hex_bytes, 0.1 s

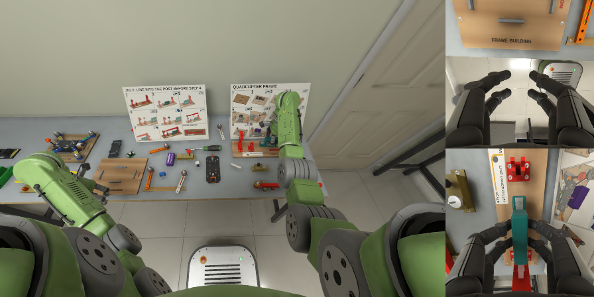R 261 663 533, 0 100 0, -2 0 100, 16, tips 18 -16 146, 18 16 146, -18 16 146, -18 -16 146. L -499 640 217, 0 100 0, 100 0 3, 30, tips 18 23 147, 18 -23 147, -18 -23 147, -18 23 147. Base. Head -2 54. Camera 740, 0 81 59, 100 0 0

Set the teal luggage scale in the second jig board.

7FC7FB8537E57F17F2FE0800800800800800800800800800800800800800800800800800800C35800800800800800800800800800800800800800800800800800
